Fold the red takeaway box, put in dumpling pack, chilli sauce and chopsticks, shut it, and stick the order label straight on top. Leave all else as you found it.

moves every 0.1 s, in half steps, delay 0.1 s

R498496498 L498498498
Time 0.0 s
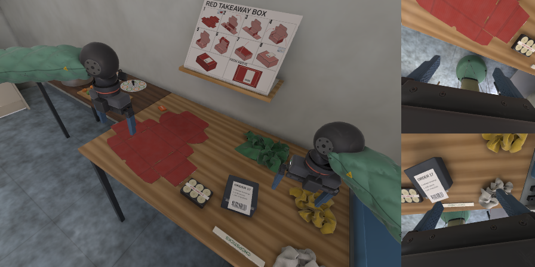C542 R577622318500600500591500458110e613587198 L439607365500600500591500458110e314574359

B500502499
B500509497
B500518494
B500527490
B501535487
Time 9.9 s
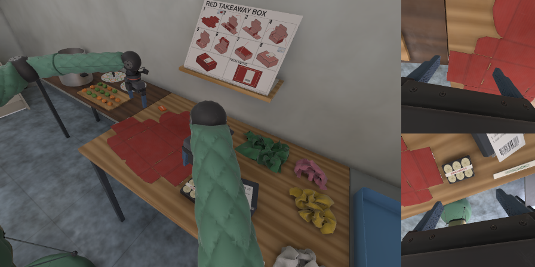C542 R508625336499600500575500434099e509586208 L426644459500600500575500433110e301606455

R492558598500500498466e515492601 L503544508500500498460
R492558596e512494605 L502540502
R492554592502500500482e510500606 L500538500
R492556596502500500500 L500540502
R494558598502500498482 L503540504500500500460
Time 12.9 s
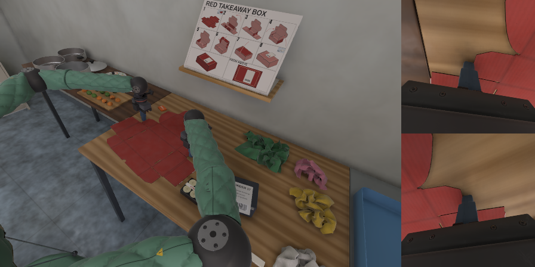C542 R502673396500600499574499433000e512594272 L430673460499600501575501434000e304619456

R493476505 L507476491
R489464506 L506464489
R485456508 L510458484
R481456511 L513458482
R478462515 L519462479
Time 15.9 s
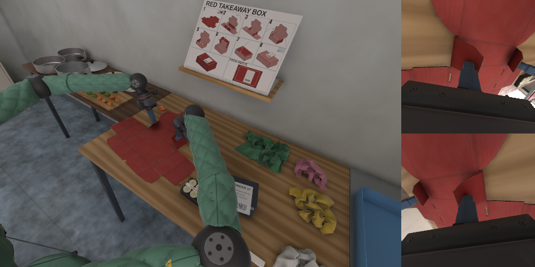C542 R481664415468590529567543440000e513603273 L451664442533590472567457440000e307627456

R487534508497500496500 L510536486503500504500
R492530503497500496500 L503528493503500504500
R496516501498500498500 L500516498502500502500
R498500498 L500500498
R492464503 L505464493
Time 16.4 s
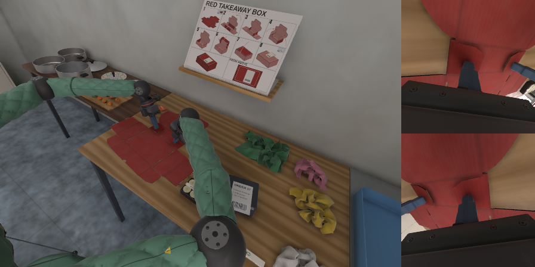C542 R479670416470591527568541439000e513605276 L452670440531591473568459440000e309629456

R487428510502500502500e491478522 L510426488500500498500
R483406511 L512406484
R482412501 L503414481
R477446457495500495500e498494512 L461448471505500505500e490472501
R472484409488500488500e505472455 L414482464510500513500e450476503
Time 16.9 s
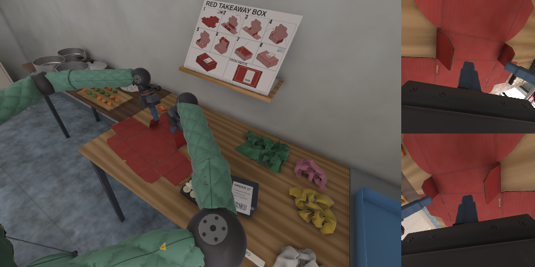C542 R475651414471592526569539439000e512597275 L451652435530592474569461439000e310620455

R473504385488500486500e505462437 L389502464513500516500e434486508
R476508382485500484500 L383510465515500516500e432490504
R487524385483500484500e506490445 L385524475515500518500e434496504
R495536385483500482500 L386536483515500518500e436504502
R497540385483500482500 L386542485515500520500e437500499
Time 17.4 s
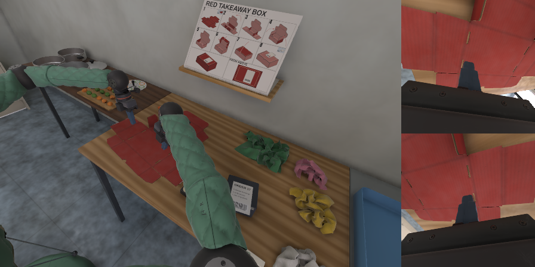C542 R471656383486598514573520435000e513588255 L421656427516598488574480435000e289616456

R497544383481500483500 L384546485515500520500e439504497
R499540385481500483500 L387540487515502518500
R498536393483500484500 L393536486515500518500
R498524432490500489500 L432524490510500513500
R500508476 L477506497
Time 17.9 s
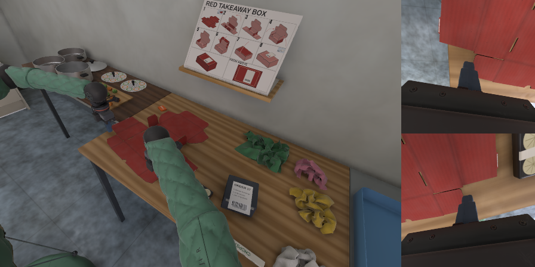C542 R470666357499600501574501433000e514589241 L395666424502600500575499434000e273616455

hold
R500500500498500500500 L500500500
R498498500 L498500498
R496510501 L499512496
R496526503 L503524493
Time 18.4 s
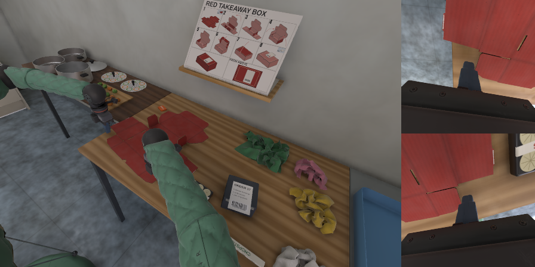C542 R470667356500600500574500433000e514589240 L394667424501600500575500434000e272617455

R496530503e503510520 L505528493
R494524503 L505524493
R491510505 L505512491
R489504508500498500500 L506504489
R489504508 L508504489
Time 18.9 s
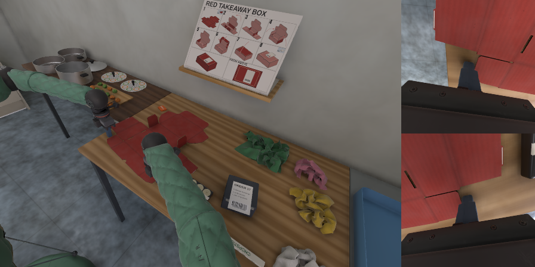C542 R469673358501600500575499434000e514590244 L396673422500600501575500434000e274619455

R489502508 L511502490
R491494505 L507496493
R495486505 L505488493e512492500
R493476505 L507476493
R488466504 L506464489
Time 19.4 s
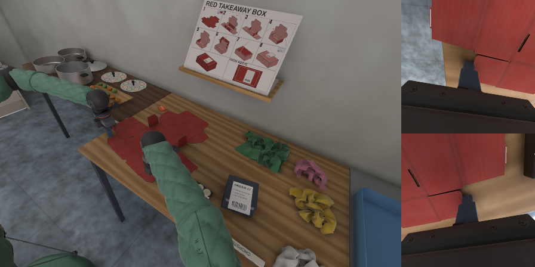C542 R468672359501600499575499434000e514590245 L397672422499600501575501434000e276618456

R485460506e496484515 L510460486
R483458511 L514460484
R480460517 L519462481
R480470517503500504500 L519470481497500496500
R494490503509500509500 L505488495493500491500
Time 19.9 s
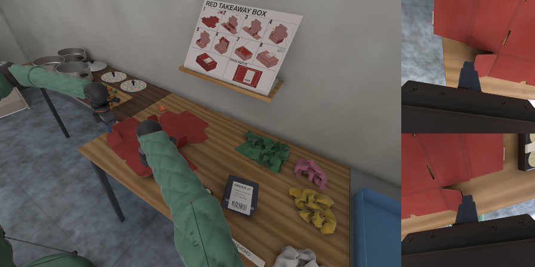C542 R464661361500600499575499434000e513585247 L400661418500600501575500434000e280613456

R512514486514500514500 L487512510485500484500
R521536479517500518500 L478536517483500480500
R519548481519500519500e511558442 L478548515483500480500
R510544488517500518500 L487544508485500484500
R501530496512500512500 L496530503490500487500
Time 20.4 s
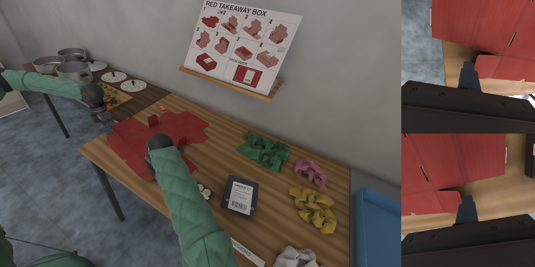C542 R468669358486598512574518435000e515594234 L396670422514598488574481435000e267621454

R498514500 L500514500495500493500
hold
hold
hold
R493494505507502509500 L507494493493500491500
R485486510517502518500 L514486488483500482500
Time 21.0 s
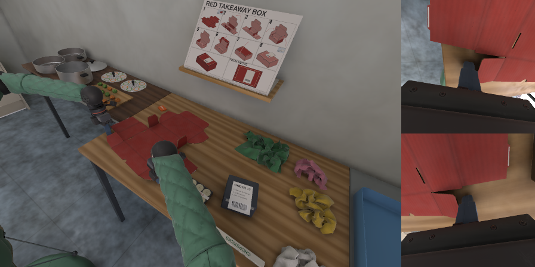C542 R468672358482597516573523436000e516599231 L396672422518597484573476436000e262624453

R482472513521500521500 L516472483481500479500
R480460515522500523500 L517460481480500477500
R473456520519500521500e501514494 L524458474481500479500e496506501
R468460527515500518500e502504512 L530460471483500482500
R464466532510500511500 L534464469
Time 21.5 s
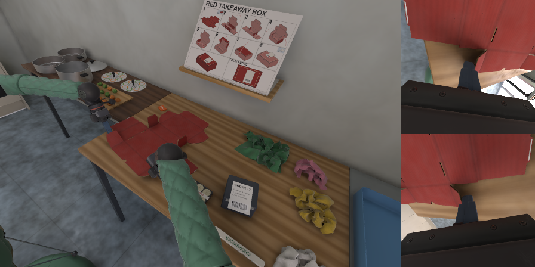C542 R463665362465588531566547441000e516604224 L401665417536588469566452442000e257627452

R462476532 L535476466
R459486535497500496500 L539486462503500504500
R457496535493500493500 L541496462507500507500
R459506535491500491500e498472583 L539506462509500509500
R464516532492500489500 L533518465509500509500
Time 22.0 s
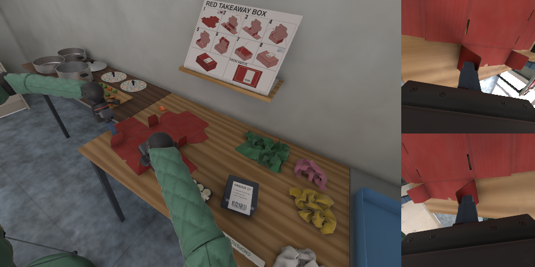C542 R453660372463587533565549442000e516600236 L412660408537587467565451443000e269626455

R471528525495500491500 L524528474507500507500
R478536515 L519536479505500505500e543508504
R485536508497500496500 L512536486
R492528503497500496500 L505526493502500502500
R496516501 L500516498502500502500
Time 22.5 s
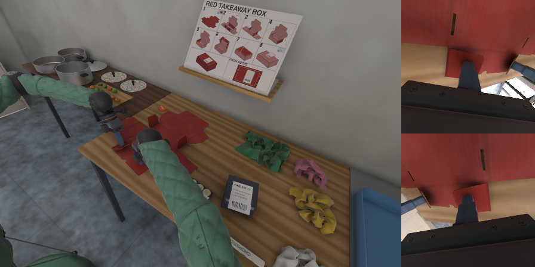C542 R446669378469591527568541439000e516597251 L419669402531591472568458440000e282626456

R498498498 L500498498
R494464503 L505464493
R487428510e492472515 L510428488500500498500
R484408513502500502500e490462514 L512408484e524464500
R484414513501504504510e492470513 L513414490500504498514e530464500
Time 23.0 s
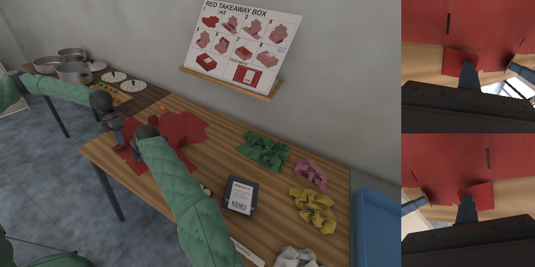C542 R445663379470591527568541439000e515594251 L420663401531591473568459440000e284623457

R495456523492526513500e495486523 L519448521512528500500
R506500540485550522519e497500535 L528484554525552502526
R509518549482562527500e498508541 L533500572529562506500
R507518547480562529509e498508541 L531502574531564505514
R499518547481562533500e498510539 L529498572531566503500
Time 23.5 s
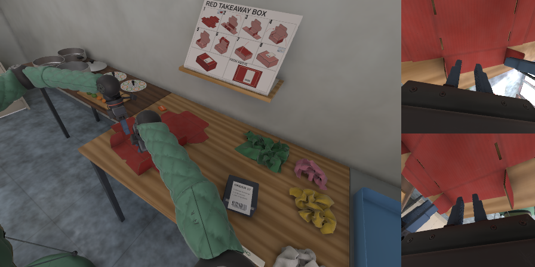C542 R444655389465589530533541415028e513589259 L427652412520596479540472413038e297615456

R491518548483562535509e498516541 L531498572527566502515
R481520551486556539500e500528542 L533498574521566503500
R472524555486554545509e503540544 L537498573519568505515
R466528558487550548500e503550546 L538498575517568506500
R463528560489550550508 L540498575517570506514
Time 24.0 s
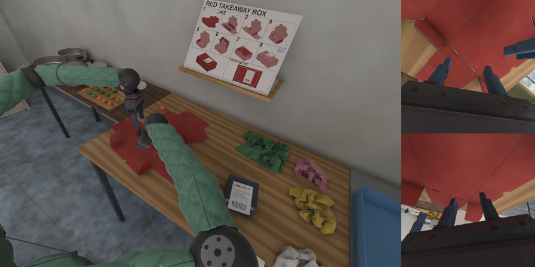C542 R441660402453580537475528407046e513593266 L436652430508599490486491401072e308613455

R463526560489550550500 L537498573515568504500
R464522554491546548500 L534496568513564504500
R476512532496528529500 L521496543510540502500
R491502509 Le518496495
L498496500
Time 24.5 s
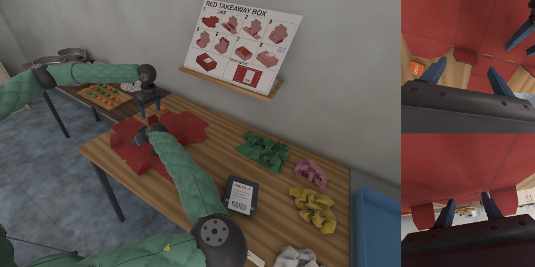C542 R432667417441562551434499425054e512602275 L445652449500600499434499425086e319612453

hold
R500498498500500500500 L498500500500500500500
hold
R500504500 L500512498
R498512498 L500534498
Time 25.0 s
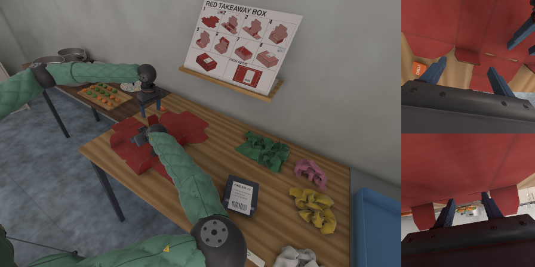C542 R432668417441562552434499425054e513603275 L445652449500600500434500425086e319611453

R498518498e501522510 L498550498
R500520500e501522510 L497552496
R500516498e500522512 L495538493
L493520491
L493500491
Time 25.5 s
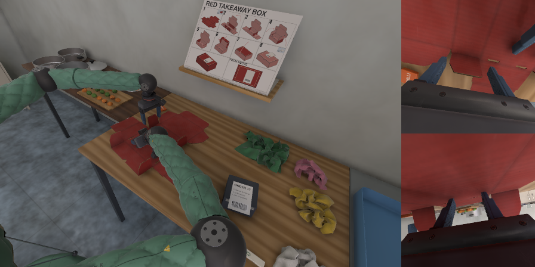C542 R432670417441561553434500425054e513605275 L444664448500600500434500425086e318617454

R496516501 L490488489
L488480488
L485472482
L480470477
L476470473
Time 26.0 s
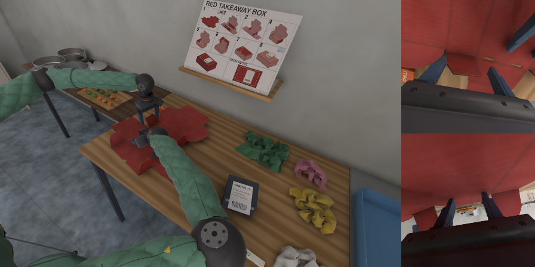C542 R432670417440560553434500425054e513605275 L442661446501600500434501425087e316616454

L473474472
L473478470
L471482468e490496501
L471486466e488496502
L471492466e490500501
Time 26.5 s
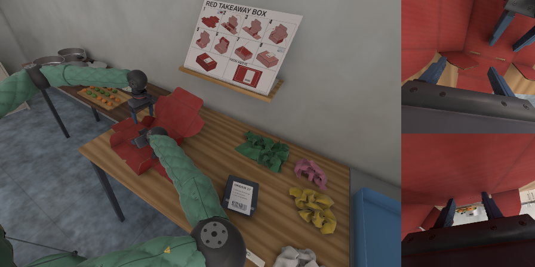C542 R432670417440560553434500425054e513605275 L436655439501600501434501425086e311613455

L471498468
L471502470
L473506472
L476510473
L478514475
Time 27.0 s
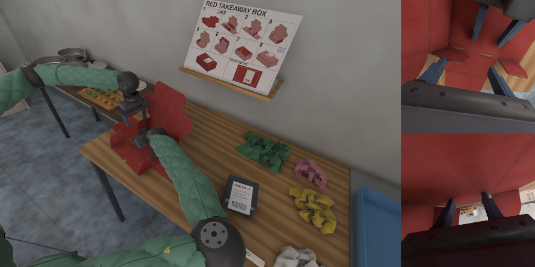C542 R432670417440560553434500425054e513605275 L429654431501600500434501425086e306613456

L493504491
L517488516
L517470518
L493458491e508480497
R501506496 L464462459
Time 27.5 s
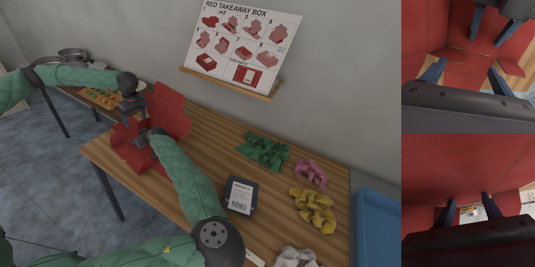C542 R432670417440560553434500425054e513605275 L429653431501600500434500425086e306613456

R512486496 L440482434
R523476507493500495500 L430500424
R533480517488500488500 L427508420e462506504
R536492525485500482500 L442530434e474512502
R541496528483500480500 L464566459
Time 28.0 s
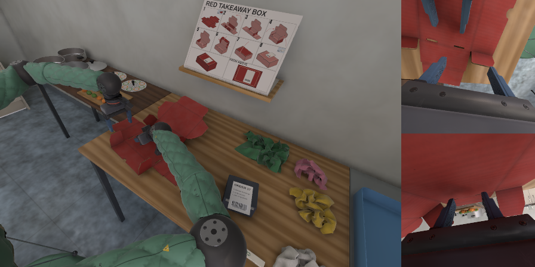C542 R438667419443566550434499425054e512601276 L414650414500600500434500425086e296610456

R534504521485500484500 L483572480
R516516510e490494530 L495536493
R502524500
R499522496 L499496496
R499516496
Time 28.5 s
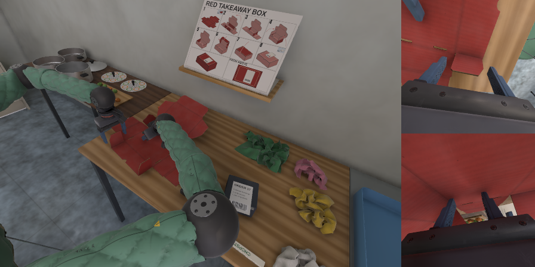C542 R444670424451575543434500425054e509595284 L410662409500600500434500425086e293615456

R499516496
hold
hold
hold
hold
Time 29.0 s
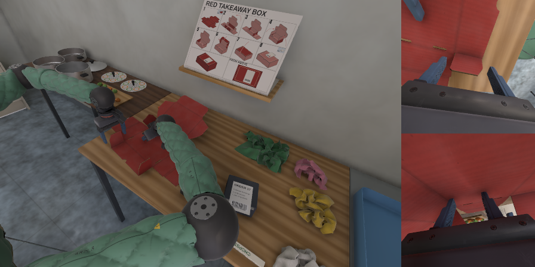C542 R444670424450575544434500425054e509596283 L409662409500600500434500425086e293616456

hold
L501496496
hold
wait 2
L503508504
L507516509500502500500
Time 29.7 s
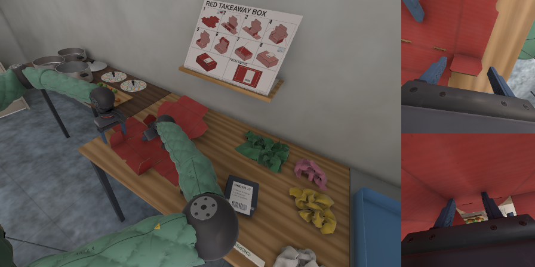C542 R444670424450575544434500425054e509596283 L410662408500600500434500425086e294616456

L512506510
L512490510
L512476512
L515470516
L519470519
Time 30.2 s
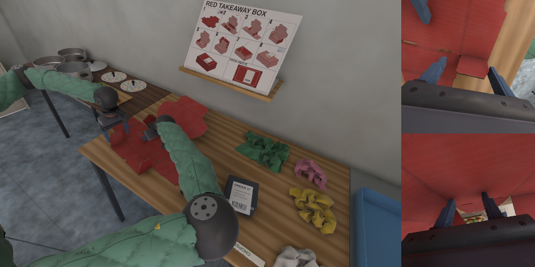C542 R444670424450575544434500425054e509596283 L413661412500600499433499426086e296615456

L524472523
L526476526
L528480528
L531488532e520496499
L527494530e518498499
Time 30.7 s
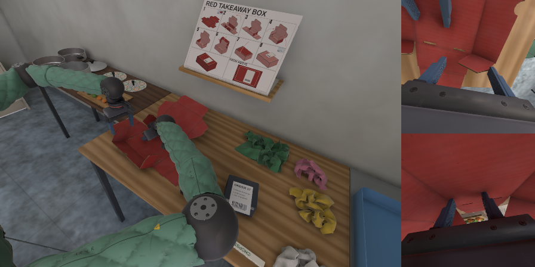C542 R444670424450575544434500425054e509596283 L418655418499600498433498426087e299613456

L504502499e508500499
L480508461504500497480
L488512419
L506514392502500498477
L506528404
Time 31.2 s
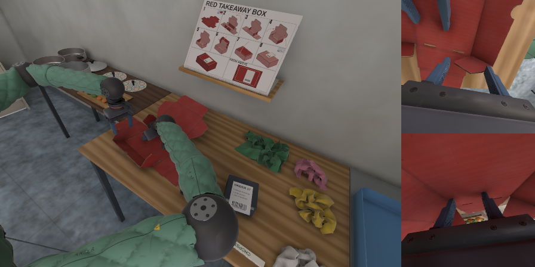C542 R444670424450575544434500425054e509596283 L418655413500600499433499426066e301613456

L492542436
L489554469e508528501
L495554493e506526499
L505528505
L512496514
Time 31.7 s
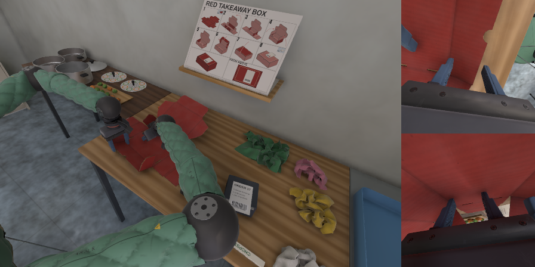C542 R444670424450575544434500425054e509596283 L418667398500600500433500426059e307617456

L517472518
L519466519
L524470525
L527476528
L529482532
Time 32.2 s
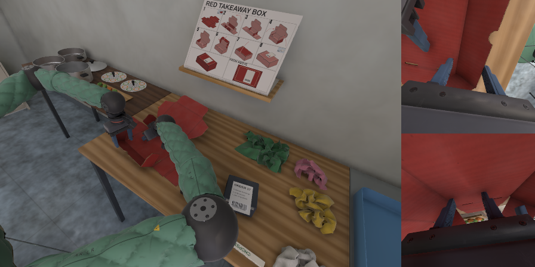C542 R444670424450575544434500425054e509597283 L423661403500600498433499426060e309615455

L526490526504498497469
L510500511
L495510493502500500460
L491514491502500500460
L495512495502500500462
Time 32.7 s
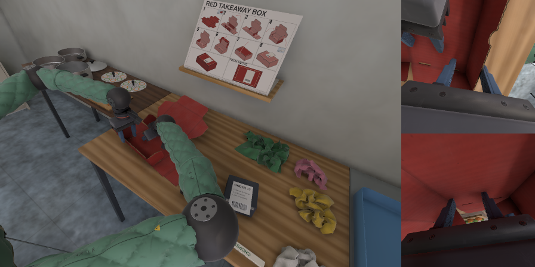C542 R444670424450575544434500425054e509597283 L426661406500600499433499425039e311615455

L498510498
hold
hold
R516478483495500497520
R536442472493500493531
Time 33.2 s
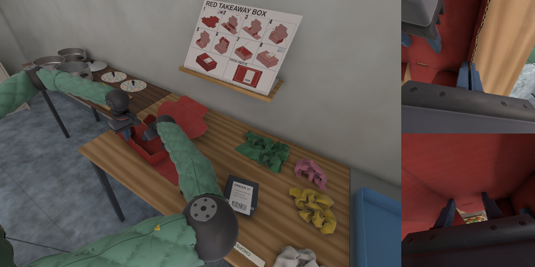C542 R444670424450575544434500425054e509597283 L426662406501600500433501426003e310616455

R556434471485500482500 L497506496
R569454475473500472535e472424518
R574470483468500464500
R577478484466500463506
R579484474466500463500
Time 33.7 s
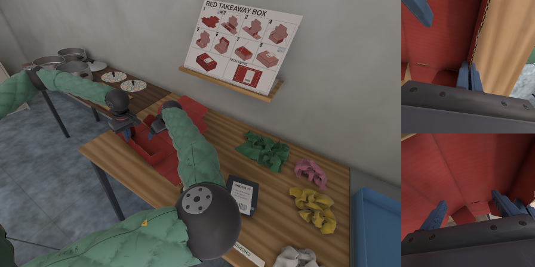C542 R462659418469591527433500425099e502576283 L425662406501600501433501426003e310615455

R583488463466500463500e465450536
R585494445469502466500e471456521
R579500432473500470500e481466507
R542506445483500480500
R505508467493500491496
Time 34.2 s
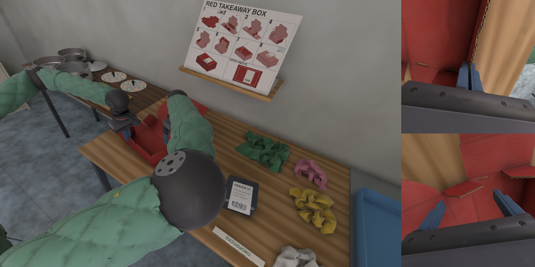C542 R482657406496600503433499426099e497565284 L425662406501600501433501426003e310615455

R485498480
R483484480500500500491
R478480477500500500500
R478482477500500500496
R478486475
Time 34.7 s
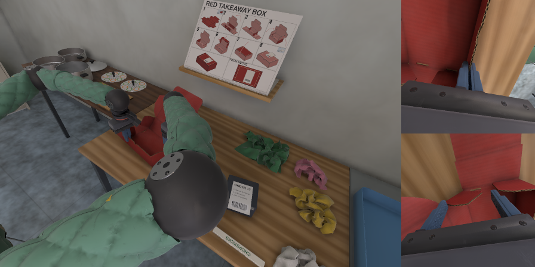C542 R481656400500600500433500426090e496561280 L425662406501600500433501426003e310615455

R478492473
R475496471e498496498
R473500472
R472504472
R473508472
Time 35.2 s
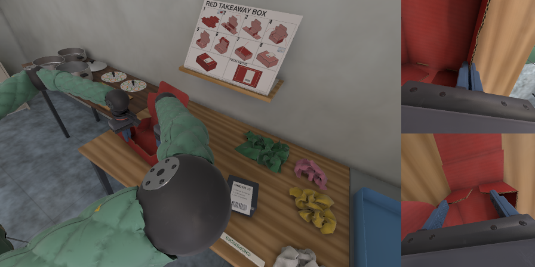C542 R474654392500600500433500426086e496558273 L425662406501600501433501426003e310615455

R481514479e511520504
R488518486e515530508
R493518491e512528512
Re506522515
hold
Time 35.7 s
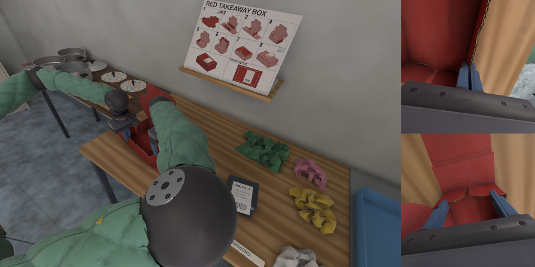C542 R471656389500600501433501426085e498559271 L425662406501600501433501426003e310615455

hold
L500506500498498502520
hold
hold
R497518496 L500500498498498500500
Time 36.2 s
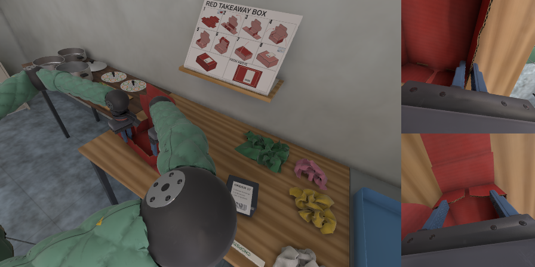C542 R470655388500600500433500426086e498560271 L425662406500600500433501426023e310616455

R497518496500500498493 L498490498
L487452508500494500500
R497520496 L475420522500484500496
L462428542500464500500e456470503
L452460558500444500491e442480503
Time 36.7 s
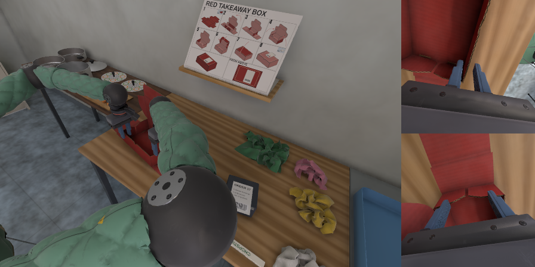C542 R470656388499600499433499426078e498560272 L422652409501600500441500420019e303611456

L452488568500436500500
L458506571500436500495
L463516574500434502500
L464522572500434502500
L465526574500434500500e453512499
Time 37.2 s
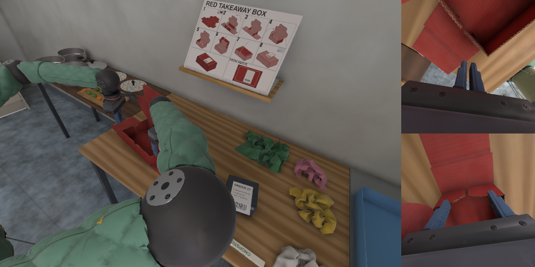C542 R470656388500600499433499426078e498560272 L411651427500600500491500400007e289611456

L465528574502436500493
L465536574502434500500
L466546572500434500500
L466558570500436500500
L465562566500438500500e471528498
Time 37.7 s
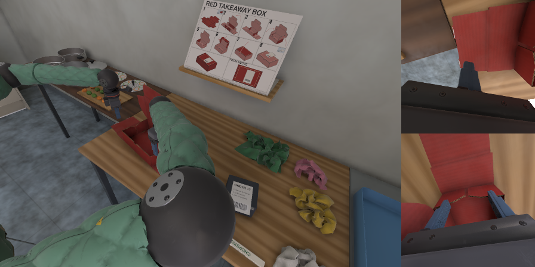C542 R470656388500600499433499426078e498560272 L400663450500600500557500418000e273617455

L481550537502462500500e490516500
L499530506502488500500
L508514489
L512500488
L514500486
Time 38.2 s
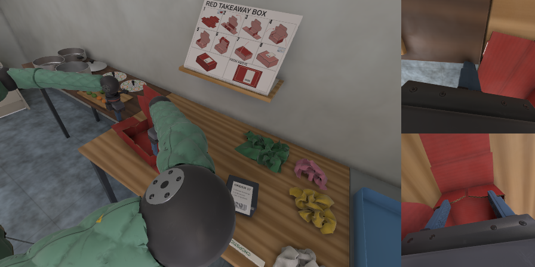C542 R470656388500600499433499426078e498560272 L397673456500600500575500434000e271619455

L514498486
L508498489
L505498493
hold
hold
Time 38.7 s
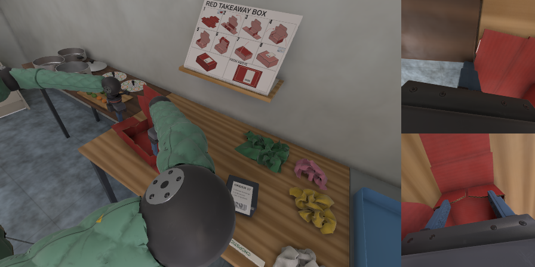C542 R470656388500600499433499426078e498560272 L399673454500600501575500433000e273619455

L503494495
L503488495
L503484495
L503480493
L505476493
L507474491
